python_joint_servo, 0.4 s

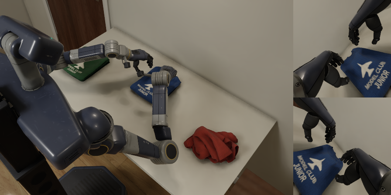R joints 32 53 -63 91 36 -63 16, 606 -72 916, 22 10 -97, 87 43 24, 50, tips 15 15 124, 21 79 125, 4 79 125, -12 80 122, -28 82 110. L joints 34 59 -72 92 35 -61 29, 602 66 916, 23 -9 -97, -89 38 -24, 50, tips 15 -14 125, 21 -79 126, 4 -79 125, -13 -79 122, -27 -81 110. Torso joints 533. Base. Camera -136 -640 1897, 47 44 -77, 68 -73 0
right.servo_j([0.550, 0.928, -1.092, 1.583, 0.627, -1.094, 0.281])
right.gripper.move(0.050)
right.move_thumb(0.015, 0.015, 0.124)
right.move_index(0.021, 0.079, 0.125)
right.move_middle(0.004, 0.079, 0.125)
right.move_ring(-0.012, 0.080, 0.122)
right.move_little(-0.028, 0.082, 0.110)
left.servo_j([0.585, 1.036, -1.256, 1.606, 0.611, -1.056, 0.502])
left.gripper.move(0.050)
left.move_thumb(0.015, -0.014, 0.125)
left.move_index(0.021, -0.079, 0.126)
left.move_middle(0.004, -0.079, 0.125)
left.move_ring(-0.013, -0.079, 0.122)
left.move_little(-0.027, -0.081, 0.110)
torso.move(0.533)
base.move(0.000, 0.000, 0.000)

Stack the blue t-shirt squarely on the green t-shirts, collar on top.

right.servo_j([0.677, 0.743, -1.173, 1.824, 0.431, -1.095, 0.354])
left.servo_j([0.684, 0.873, -1.333, 1.840, 0.365, -1.100, 0.629])
left.gripper.move(0.049)
left.move_ring(-0.013, -0.080, 0.122)
left.move_little(-0.027, -0.082, 0.109)
